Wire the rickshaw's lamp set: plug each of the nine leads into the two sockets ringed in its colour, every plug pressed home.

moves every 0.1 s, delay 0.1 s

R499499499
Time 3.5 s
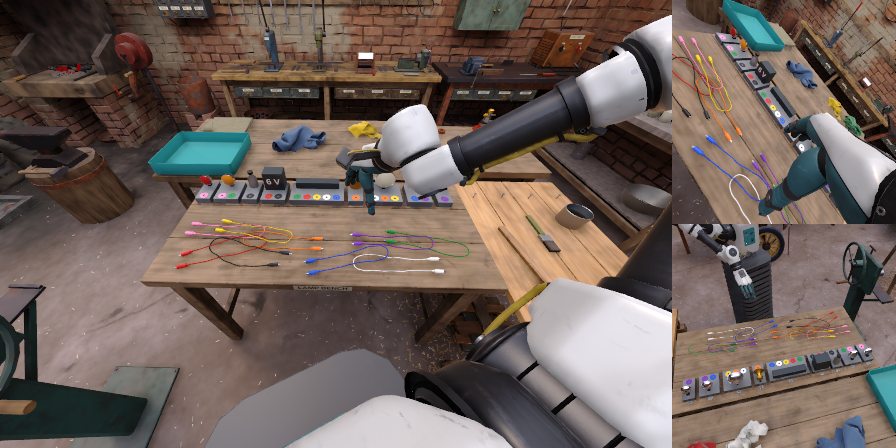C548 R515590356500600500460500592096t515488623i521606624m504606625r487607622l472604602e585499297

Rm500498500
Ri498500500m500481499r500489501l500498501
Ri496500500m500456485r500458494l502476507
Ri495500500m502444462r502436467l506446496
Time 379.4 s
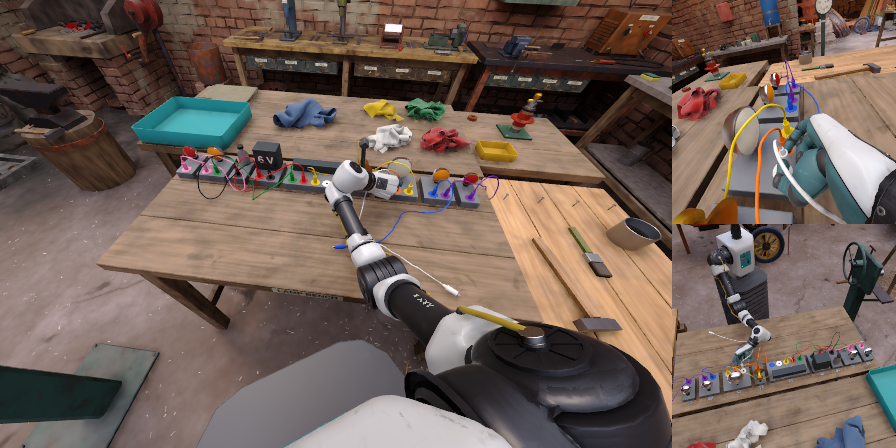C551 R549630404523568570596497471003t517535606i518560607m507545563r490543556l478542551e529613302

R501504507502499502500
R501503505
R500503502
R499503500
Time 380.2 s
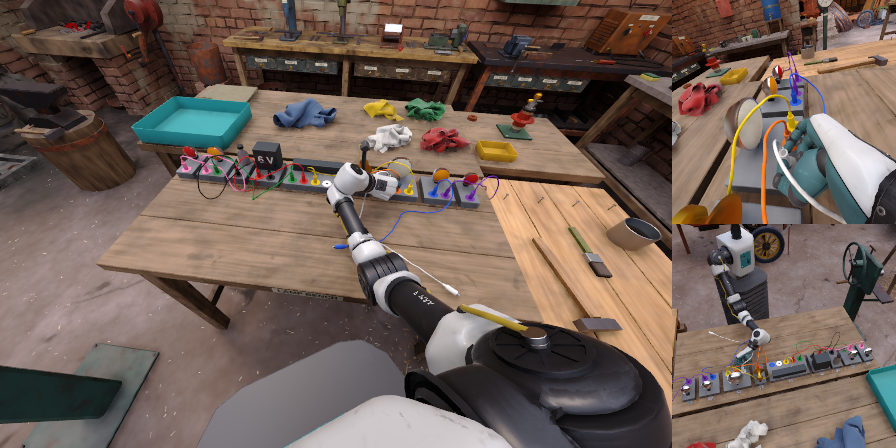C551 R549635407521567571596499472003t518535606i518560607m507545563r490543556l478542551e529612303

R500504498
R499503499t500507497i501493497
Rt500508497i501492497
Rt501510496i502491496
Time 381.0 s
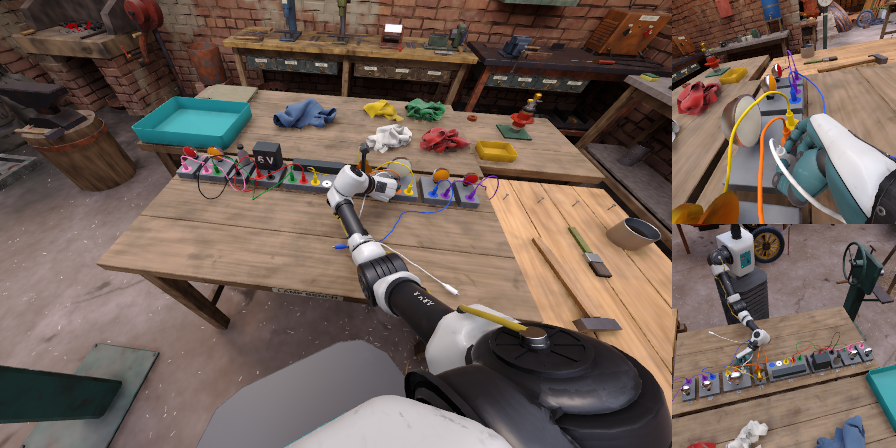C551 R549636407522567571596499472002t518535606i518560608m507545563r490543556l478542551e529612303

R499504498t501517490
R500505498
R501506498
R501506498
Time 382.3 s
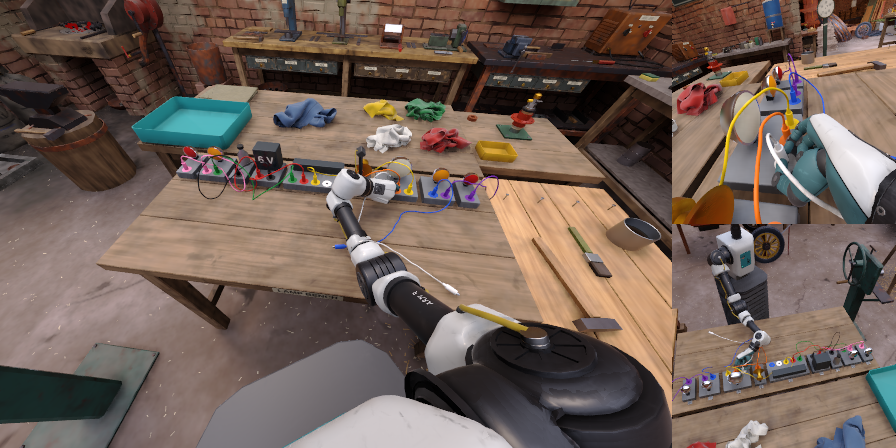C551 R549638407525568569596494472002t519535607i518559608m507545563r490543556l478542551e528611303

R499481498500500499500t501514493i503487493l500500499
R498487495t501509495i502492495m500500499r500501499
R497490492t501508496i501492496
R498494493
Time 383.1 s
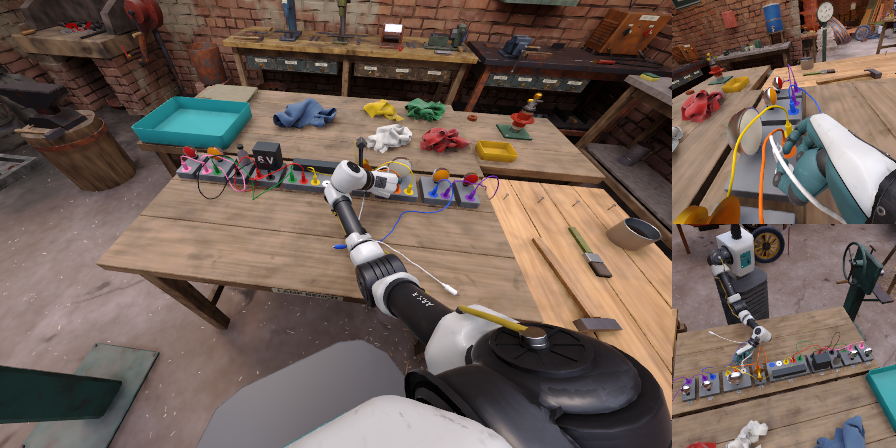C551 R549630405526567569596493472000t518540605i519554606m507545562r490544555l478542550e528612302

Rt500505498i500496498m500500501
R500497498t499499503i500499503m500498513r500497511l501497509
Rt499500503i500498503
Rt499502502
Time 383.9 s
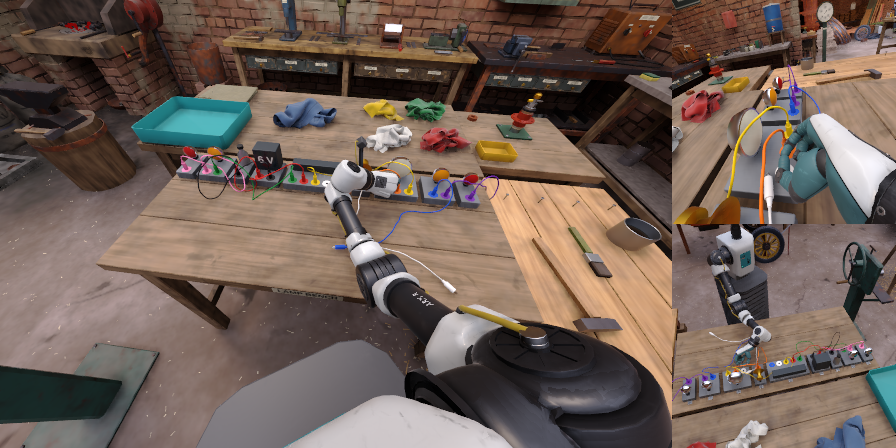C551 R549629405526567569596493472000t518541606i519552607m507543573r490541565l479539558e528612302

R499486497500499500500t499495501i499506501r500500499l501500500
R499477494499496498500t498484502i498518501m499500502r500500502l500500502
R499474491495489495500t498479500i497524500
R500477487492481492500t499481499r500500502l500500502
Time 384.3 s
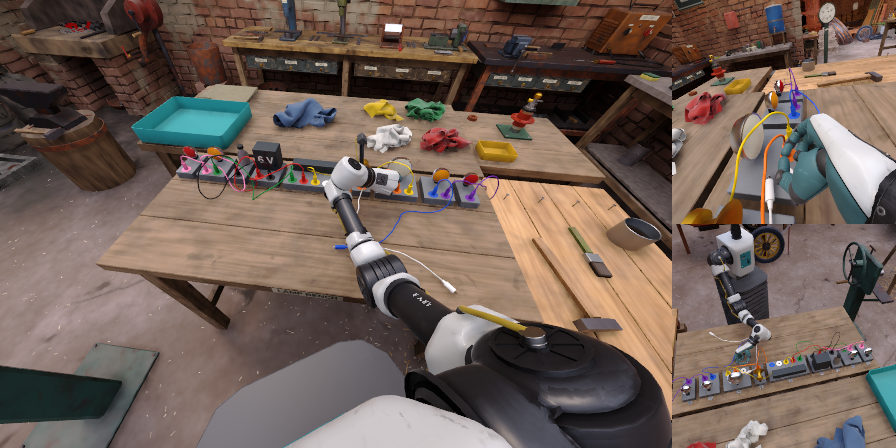C551 R549624404524568569597490476005t516532608i518563608m506543573r490540564l479539558e529614300

R500481484489474490500t500489499r500500501
R500485482488470489500m500500501
R499487482488469488500
R499488482487468488500
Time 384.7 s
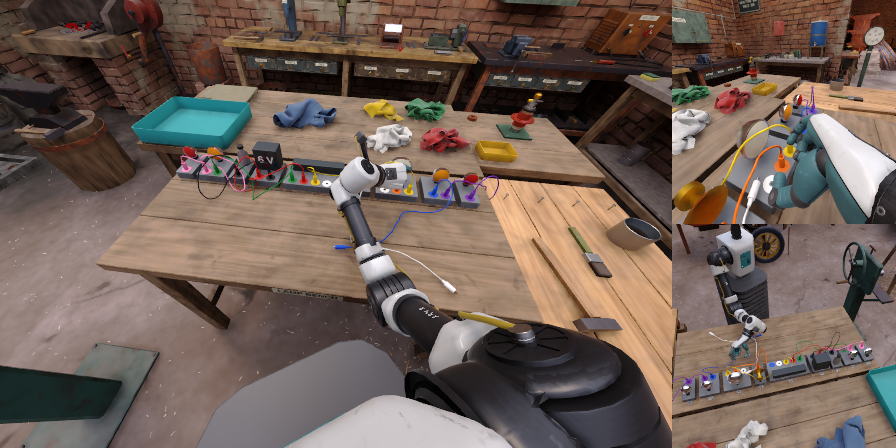C551 R548618399511575565597478509027t516518607i516577608m506543574r490540566l479539559e536620293

R498488482487469488500
R498488482487469488500
R498489482487469488500
R498488481488470488500
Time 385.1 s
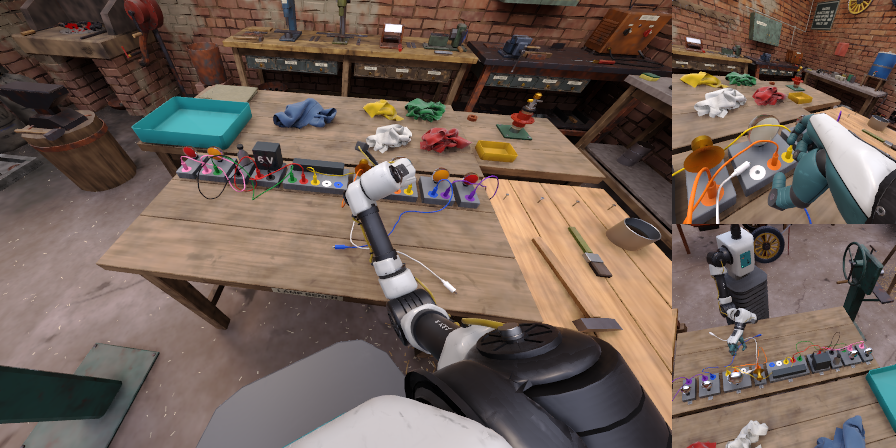C551 R547614391498585553578469554027t516517607i516577608m506543574r490540566l479539559e547624287

R497488480489473490500
R497487479491478492500
R497486479495488495500
R497486482498496498500
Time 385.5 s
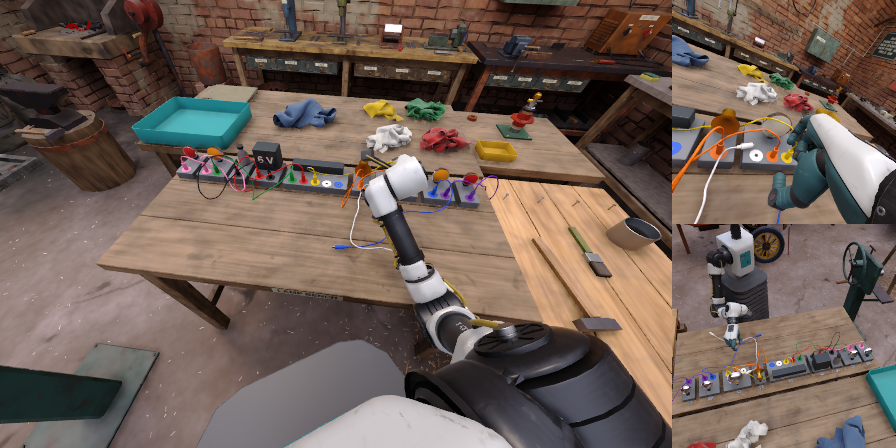C551 R546609382494593536544470585027t516517607i516577608m506543574r490540566l479539559e563622285

R497491489
hold
hold
R500498499
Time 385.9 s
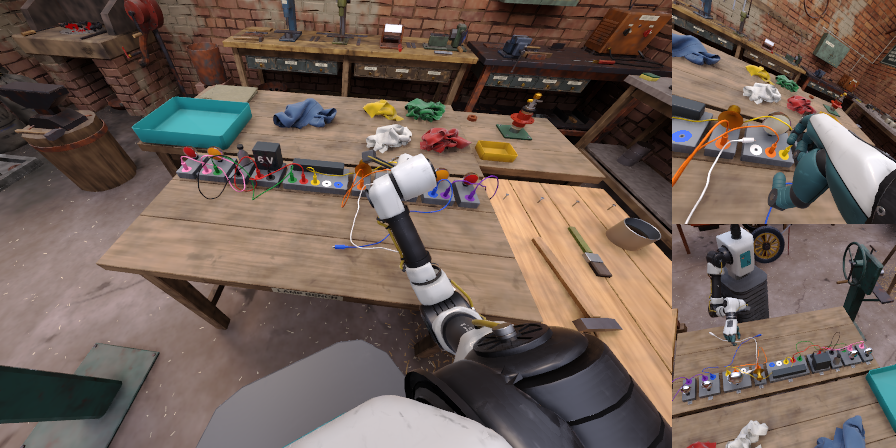C551 R546607378494593535543471585027t516517607i516577608m506543574r490540566l479539559e563622285

hold
R498499496t501506500i501495500
R494501489500501501500
R488505484500504502500i501495500
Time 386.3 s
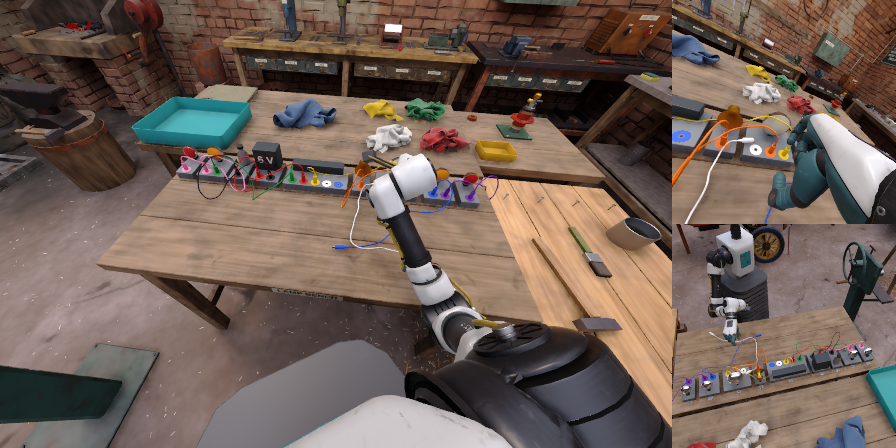C551 R545607378494593535543471585024t516520607i516574608m506543574r490540566l479539559e562623284

R482512489498512505500i500497500
R477520498496521508500
R476523505495527510500
R476525507495531512500t500499499i501497499
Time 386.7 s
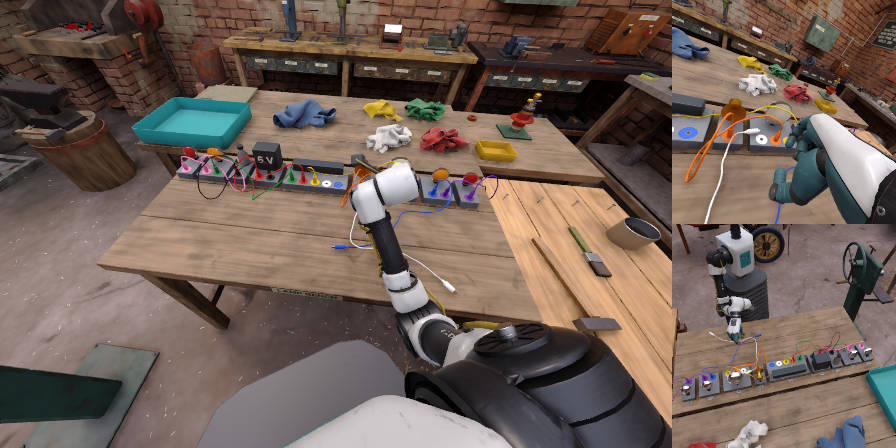C551 R538614375493594533562479575018t517524607i517570608m506543574r490540566l479539559e539626283

R478523507495531512500t500503499i501494498m500500498r500500498l500500498
R478524506495530511500t500500499i500498499m500501500r500499500l500500501
R480523505496524509500t500500501i499502500r500500501l500500501
R482524504498518507500t500499501i499504501m500500501
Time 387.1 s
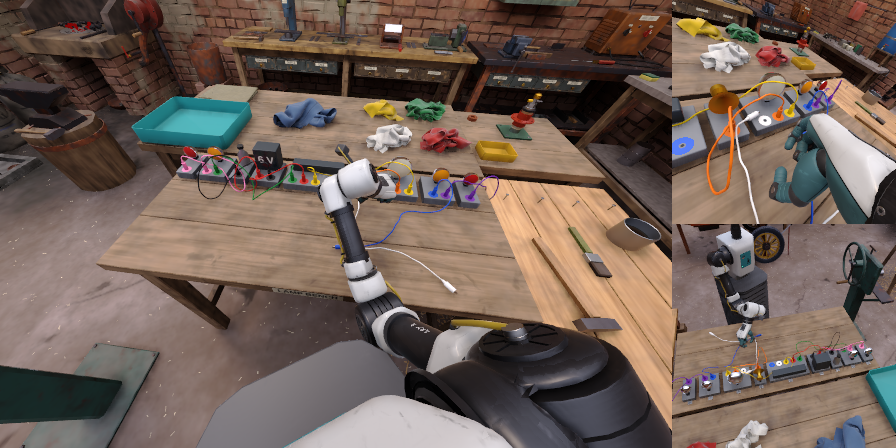C551 R530623377491595530588494547015t517525606i518566607m506543573r490540565l479539558e527623286

R487521503499509504500
R493516501500503501500
R497508500
hold
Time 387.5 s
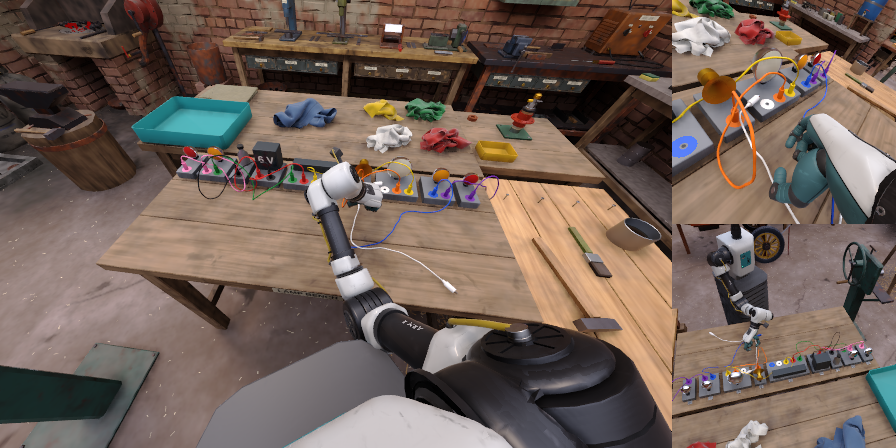C551 R525633379490595529595500531018t517524607i517570608m506543574r490540566l479539560e522622286

hold
hold
R498512502t501505499i501495500
R497525505
R497530506t500502500i500499500
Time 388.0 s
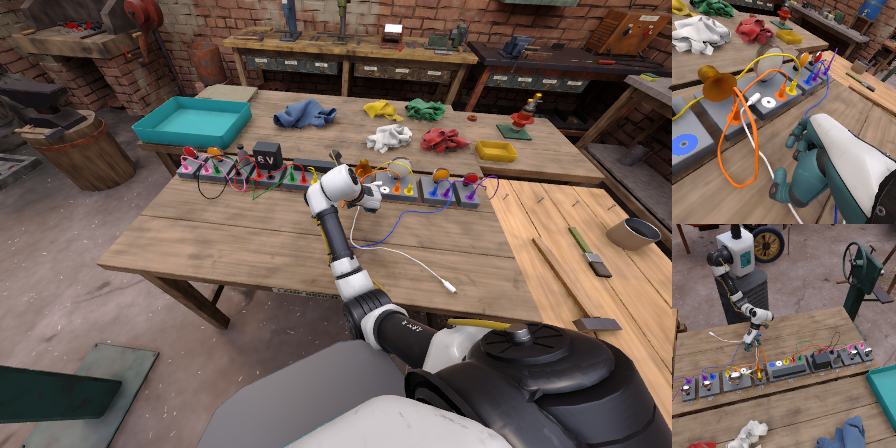C551 R524637380490595529595500532015t517526606i517568608m506543574r490540566l479539560e522622285

R498524506500500500500t500504498i500497498m500500499r500500499l500500499
R499518504t500501500i500499500m500501500
R499511502t500503499i501494498m500500499
R499504500t500499501i500499501m500500501l501500500
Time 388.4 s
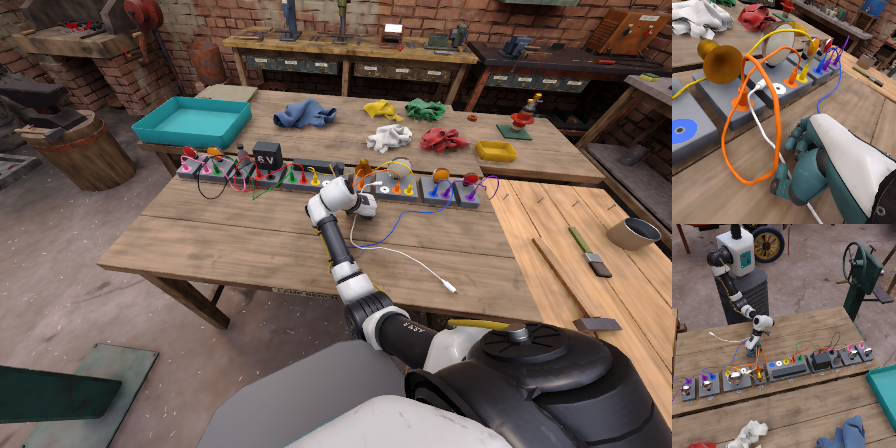C551 R523646382490595529595500532010t517530605i518566607m506543573r490540566l478539559e523623285

Rt501505498i501495498m500500499r500500499l501500499
Rt500499501i499502501m500500501r500500501l500500501
R499498499
Rt500502501i500497501r500500501l500500501
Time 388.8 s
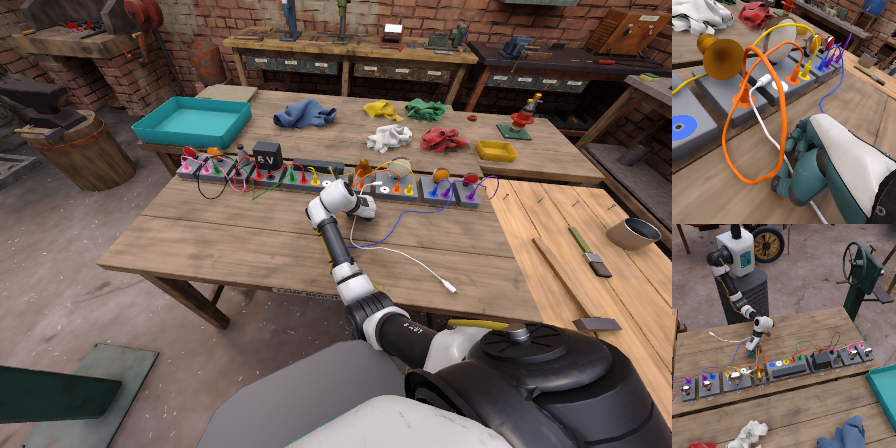C551 R523647383490595529595500532006t518532605i518562606m506543573r490540565l479539559e523623285

hold
Rt500504500
Rt500504500i501495500
Ri501495500
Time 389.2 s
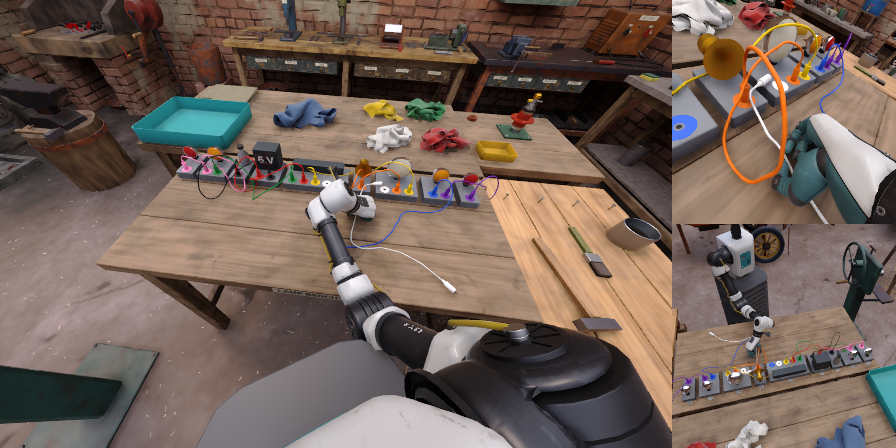C551 R523647383490595529595500532003t518534606i518560608m506543574r490540566l479539560e523623285

Rt500502500
Rt500502500i500495500
Ri500495500
Rt500503500i500495500
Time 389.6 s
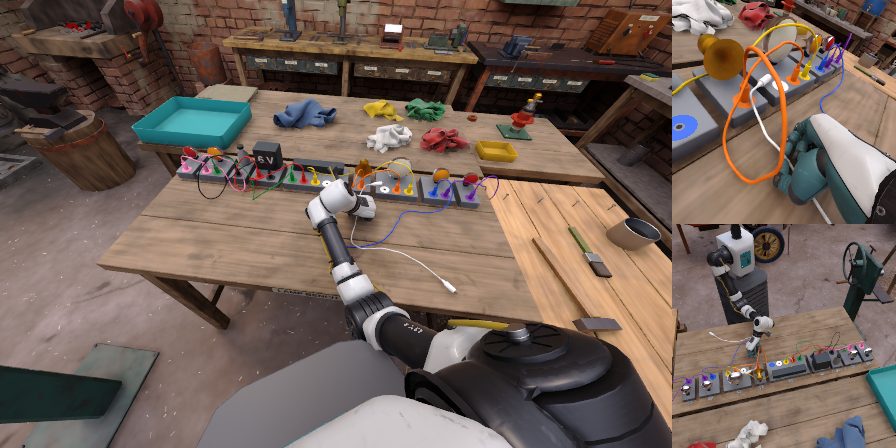C551 R523647383490595529595500532000t517537607i519555608m506543574r490540566l479539560e523623285

Ri501495499
Rt500505499i501495498
Rt500506499i501494498
Rt501503498i501497498
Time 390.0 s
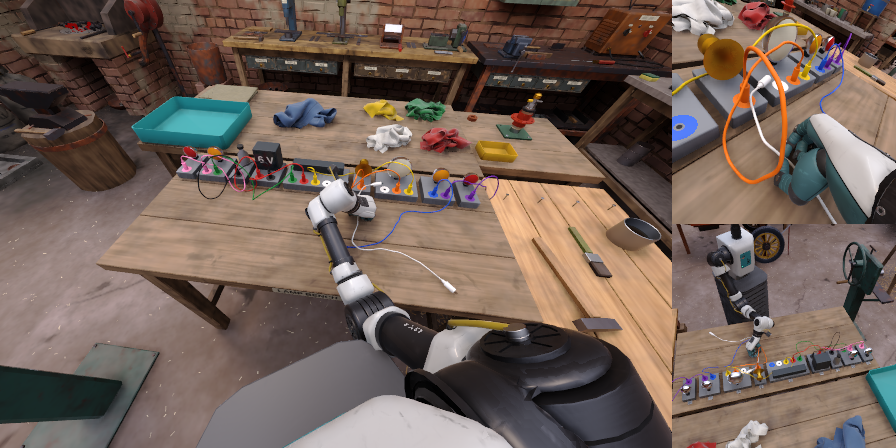C551 R523647383490595529595500532000t517537607i519553609m506543574r490540566l479539560e523623285

Rt501507495i501492495m500500498r500500498l500500498
Rt502512493i502488492m500500497r500500497l501500497
Rt502513493i503488492m500500497
Rm500500497r500500497l501501497
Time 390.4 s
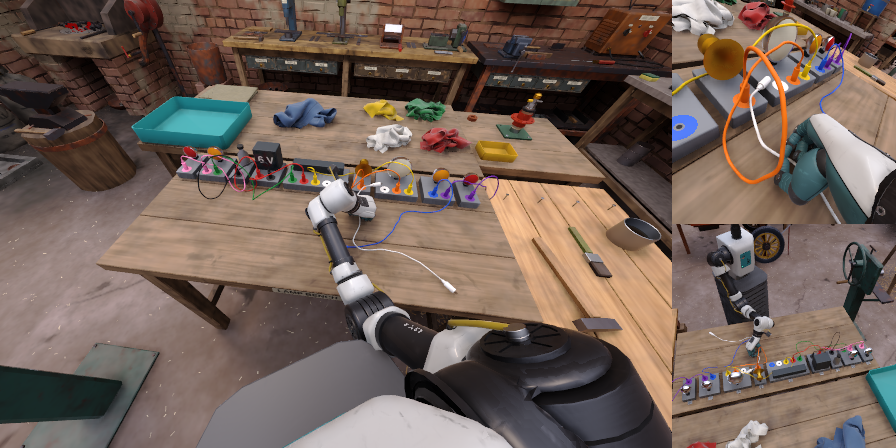C551 R523647383490595529595500532000t518539607i519551608m506543572r490540564l479539558e523623285

Rm500500497r500500497
Rm500500497l500500498
Rm500500497r500500497l500500498
Rm500500497l500500498
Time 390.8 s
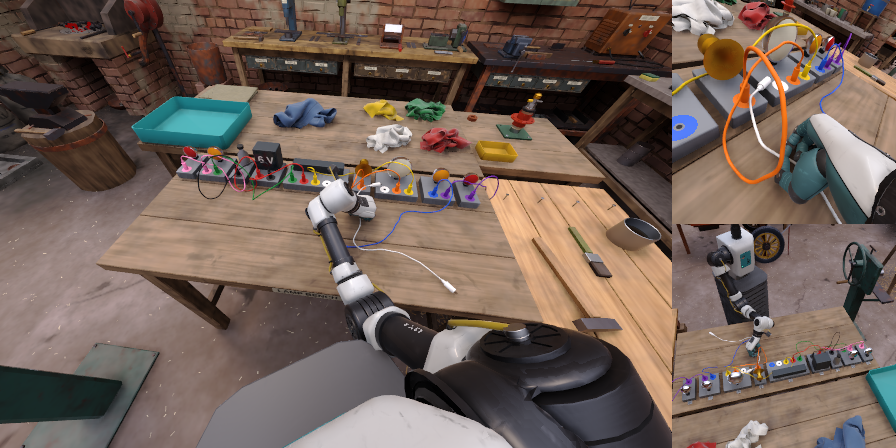C551 R523647383490595529595500532000t518540606i519550607m506543568r490540561l479540555e523623285

R500498498m500500497r500501497l500501498
R502496494500499500500m500500497r500501497l500501498
R504493488500498500500l500501498
R507490481500494500500m500501498r500501498
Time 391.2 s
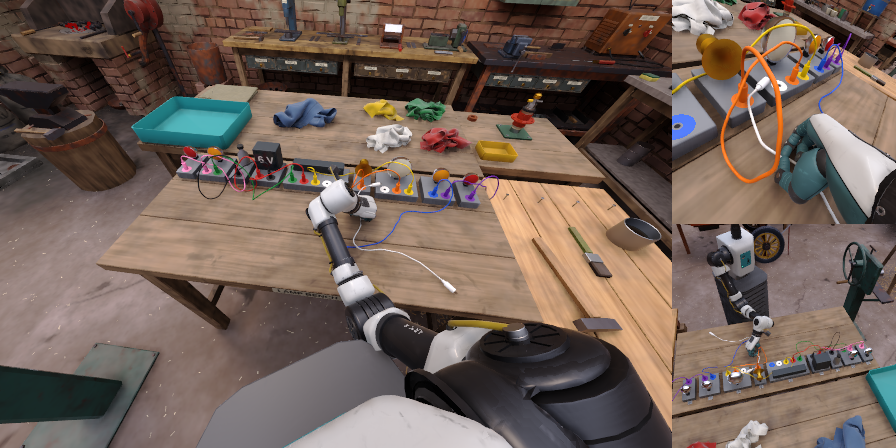C551 R524647381490595529595500532000t518540606i519550607m506543565r490541557l478541552e523623284

R510489475500490500500l500501499
R512491472500484499500m500501499r500502499
R513493470500480499500m500501499
R514495470500477500500
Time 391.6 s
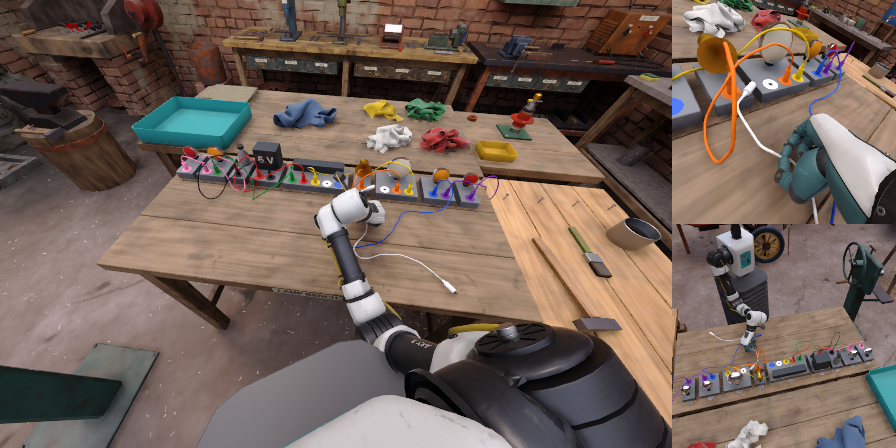C551 R529643370484595526586500552000t518540606i519550607m506545563r490543556l478542551e531630272

R514496470500475500500
R514497470500474500500r499500500
R513498470500476500500
R513498469500478500500
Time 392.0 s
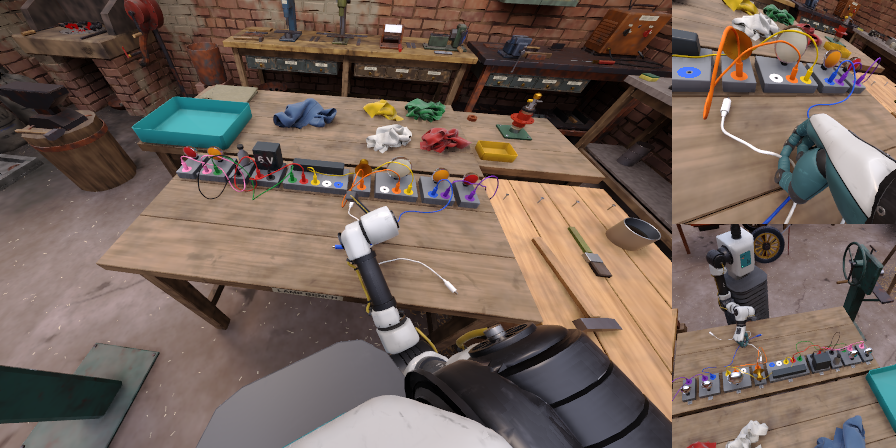C551 R533643359477595520565500576000t518540606i519550607m506545562r490543556l478542551e544633262

R513499470500482500500
R513500470500487500500
R513502470500492501500
R513503471
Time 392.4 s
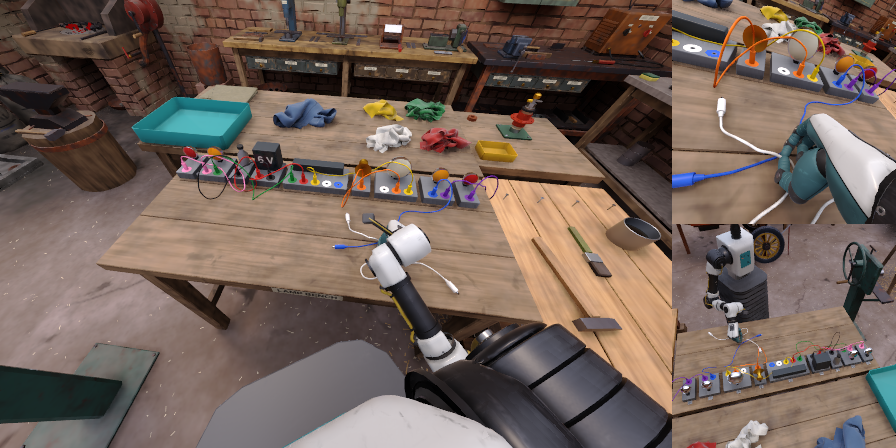C551 R540643345473595514546500589000t518540606i519550607m506545562r490543556l478542551e574627248

R512505474
R509506480
R506506486
R503503493
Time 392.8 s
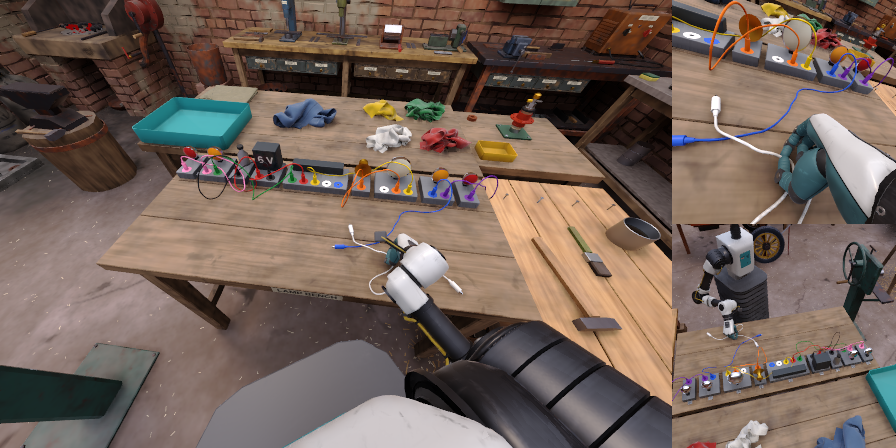C551 R544646337472595514545500589000t518540606i519550607m506545562r490543556l478542551e584621241

hold
hold
hold
hold
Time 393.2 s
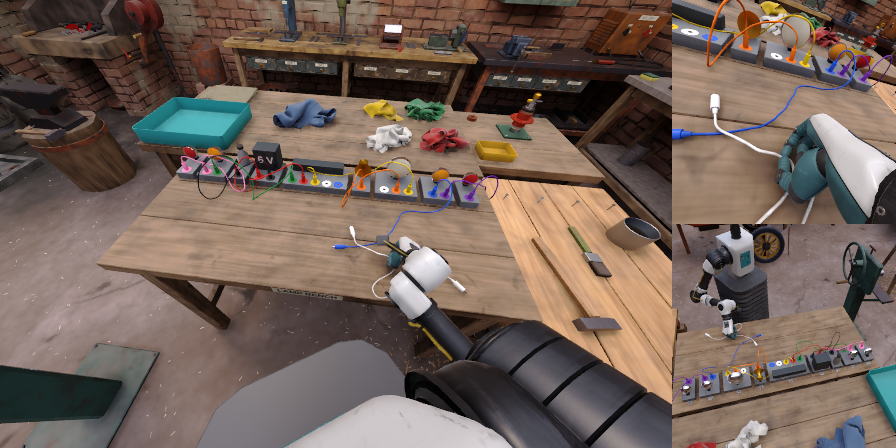C551 R544646336472595514545500589000t518540606i519550607m506545562r490543556l478542551e587619239

hold
R498500500
R498500501
hold
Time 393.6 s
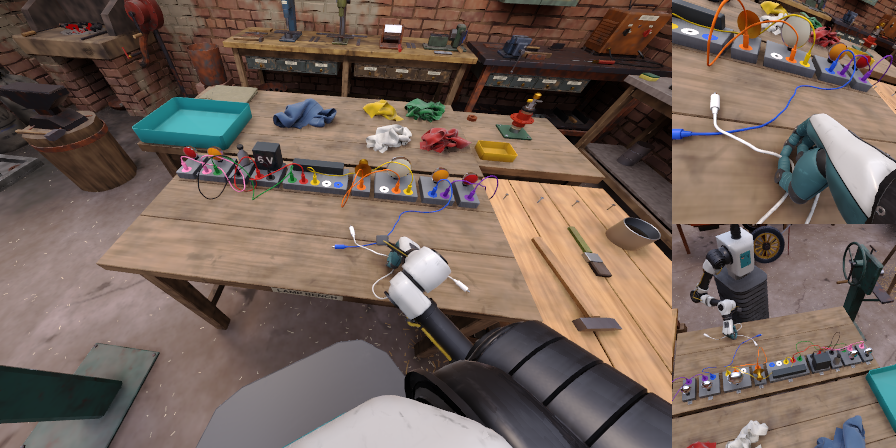C551 R544647336472595514545500589000t518540606i519550607m506545562r490543556l478542551e586620239

hold
hold
hold
hold
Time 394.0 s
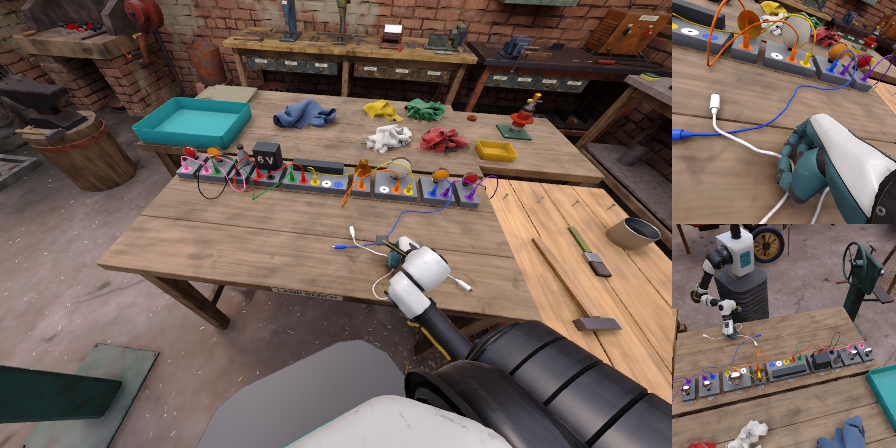C551 R544647336472595514545500589000t518540606i519550607m506545562r490543556l478542551e586620239

hold
hold
hold
hold
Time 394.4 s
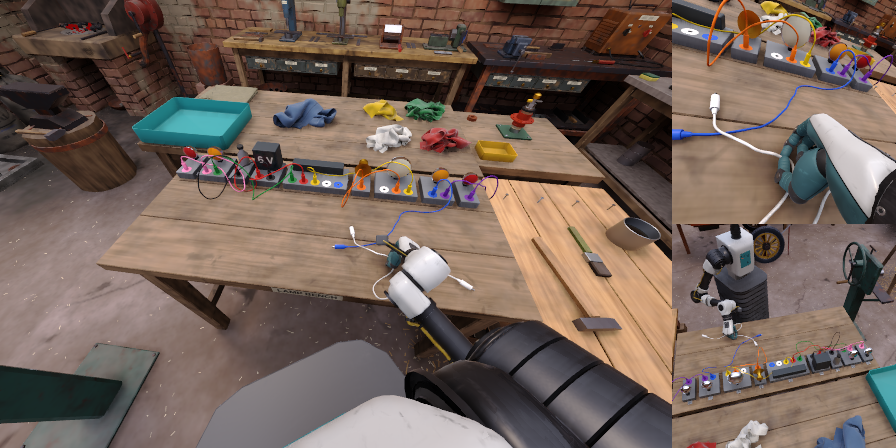C551 R544647336472595514545500589000t518540606i519550607m506545562r490543556l478542551e586620239

hold
hold
hold
hold
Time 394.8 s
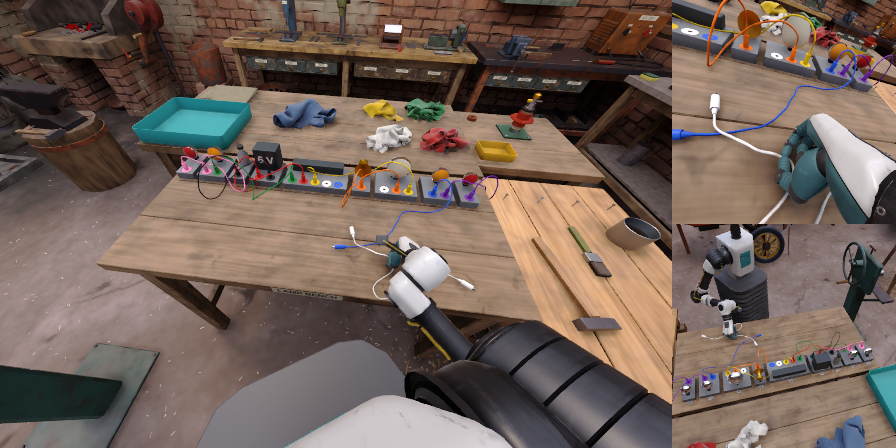C551 R544647336472595514545500589000t518540606i519550607m506545562r490543556l478542551e586620239

hold
Rt501508495i502492495m500500501
Rt500497499i500504499m500500502r500500503l501498502
Rt497485501i497520500m500500506r500499504l501498506
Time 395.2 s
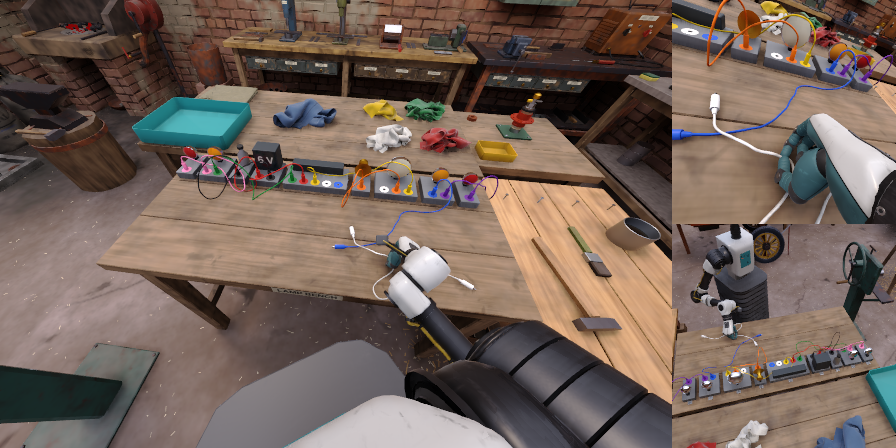C551 R544647336472595514545500589000t518540606i519550607m506545563r490543556l478542551e586620239

Rt499479501i497526500m500499506r500498508
Rt499481502i497522500m500499505l500499504
Rt500489501i499510500m500500506
Rt500496499m500500505r500500502l500500502
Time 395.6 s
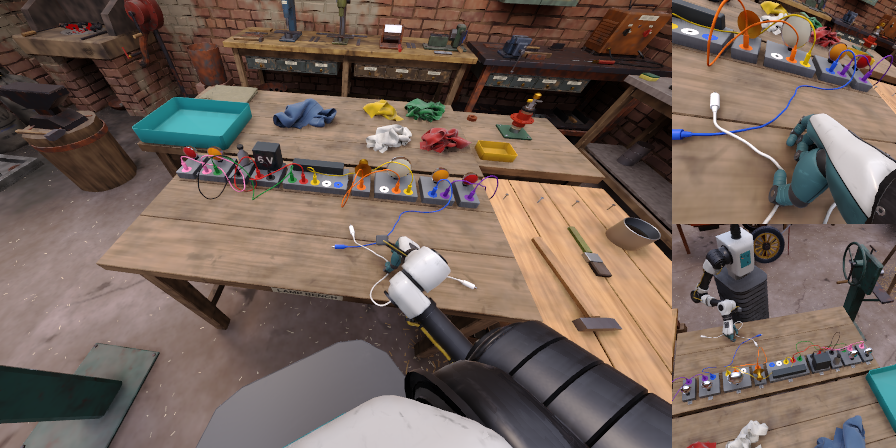C551 R544647336472595514545500589027t516518607i516577607m506544570r490541564l478539557e586620239

Rt500499499r500500502
R499498499m500499502
R499495499l501500501
R500489499
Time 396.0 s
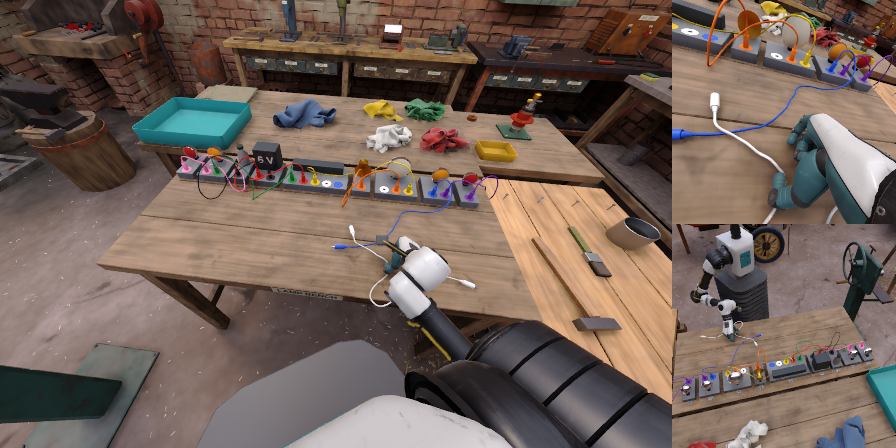C551 R544646336472595514545500589028t516517606i516577607m506544574r490541566l478540559e587620239

R501479500
R501474503500501500500
R502475510502505500500
R503475519505511500500
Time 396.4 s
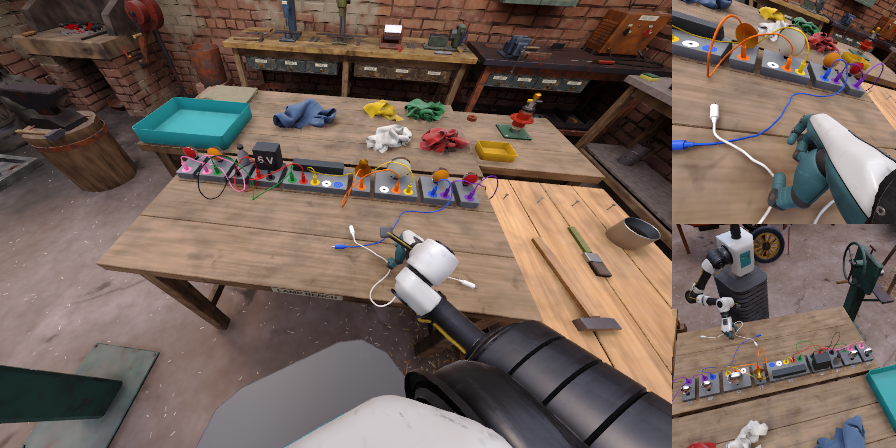C551 R545637338472595516547499588028t516517606i516577607m506543575r490541566l479539559e594614247

R504471527507516501500
R505467532508521503500
R505467535509527506500
R502473533508529508500
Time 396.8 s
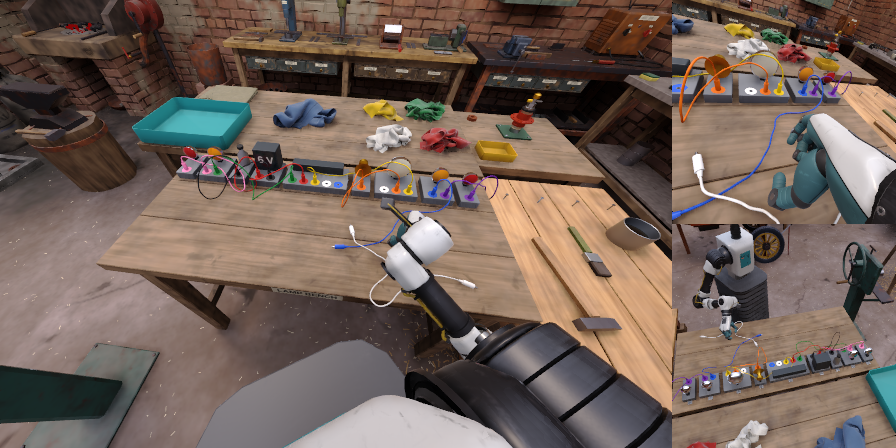C551 R548625351475591534571493570028t516517606i516577607m506543575r490541566l479539559e579624258

R496484527506526508500
R491495521504521507500
R488504514503516506500
R489507508502511504500
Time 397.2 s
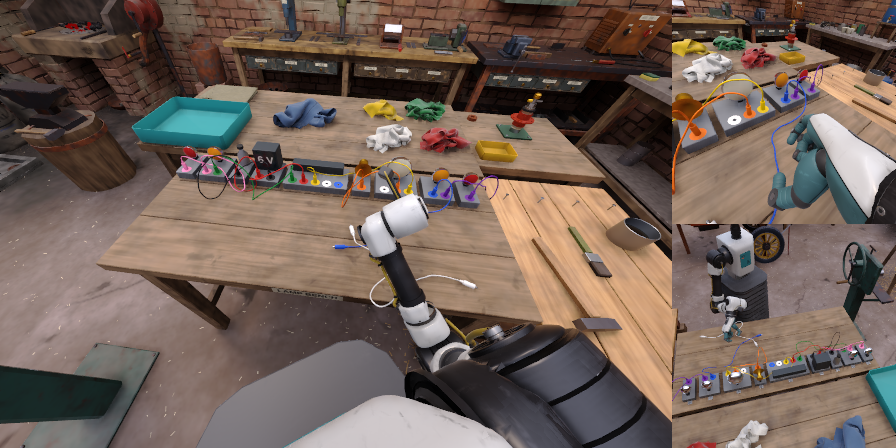C551 R546622361478586547590499544028t516517606i516577607m506543575r490541566l479539559e555630267

R494504503
hold
hold
hold
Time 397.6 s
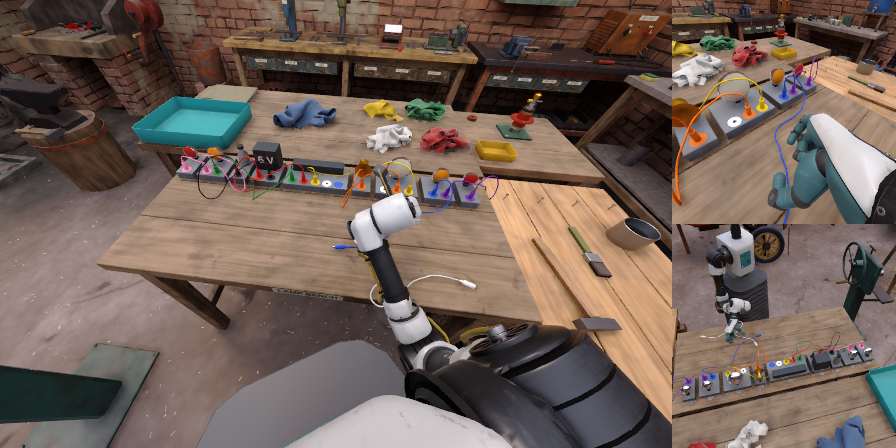C551 R545623362479585548592500540028t516517606i516577607m506543575r490541566l479539559e551631268

hold
hold
R499498498
hold
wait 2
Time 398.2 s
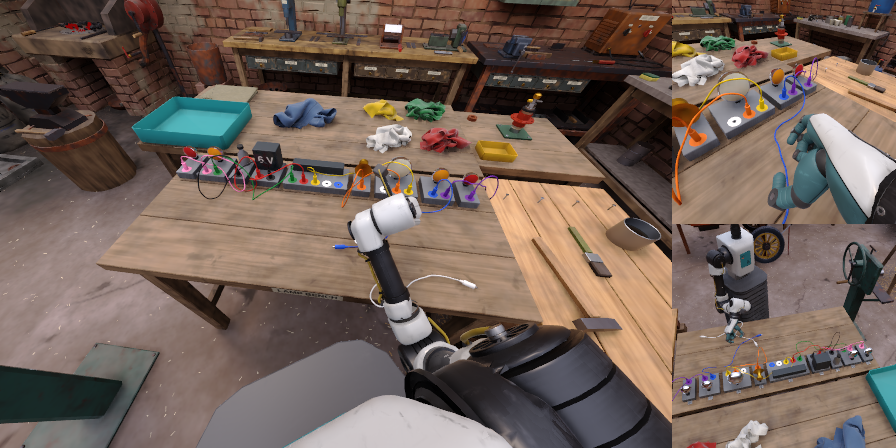C551 R545623362479585548592500540028t516517606i516577607m506543575r490541566l479539559e551631267

B501502498
B504510493
B509522486
B515535478
B520545471
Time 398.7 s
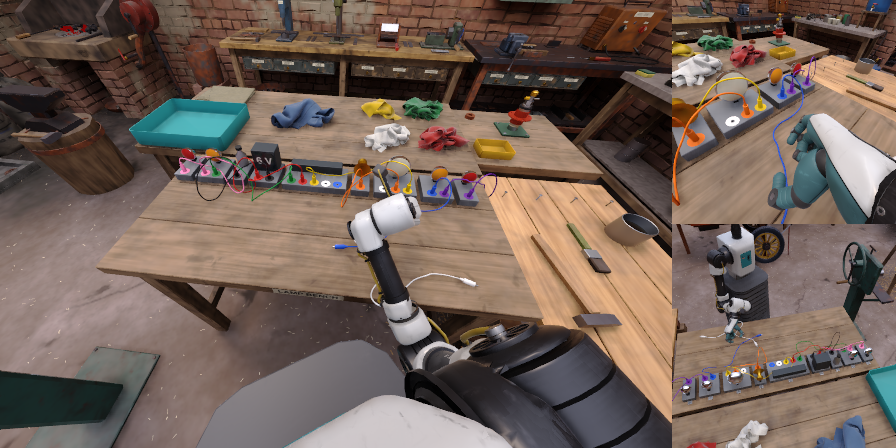C551 R543623362479585548591500540028t516517606i516577607m506543575r490541566l479539559e545631267

B524552465
B527558461
B528559461
B527558461
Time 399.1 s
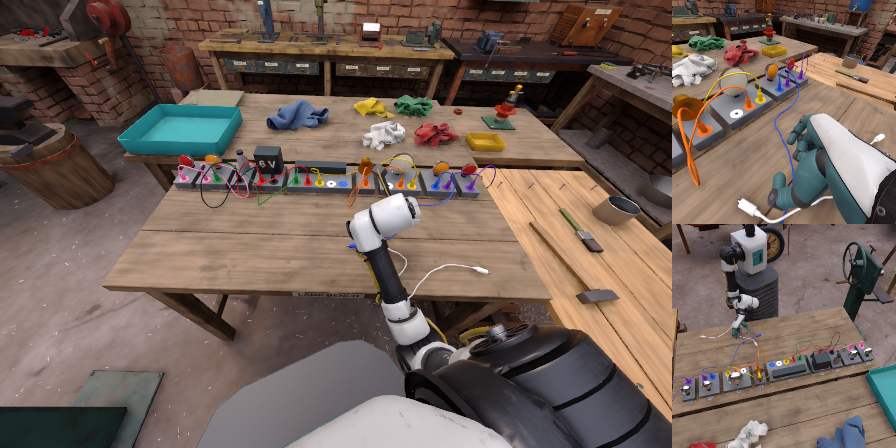C551 R544623362479585548592500540028t516517606i516577607m506543575r490541566l479539559e548631267

B525556462
B522549467
B518541473
B513530480
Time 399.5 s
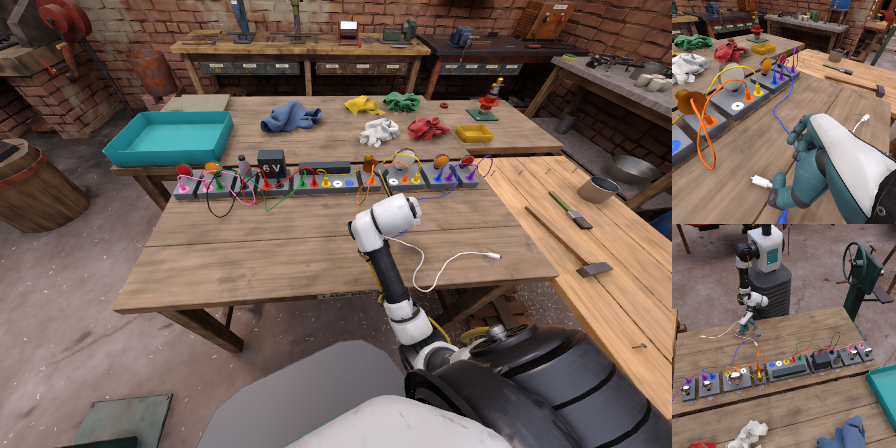C551 R545623362479585548592499540028t516517606i516577607m506543575r490541566l479539559e551631267

B508517488
hold
hold
hold
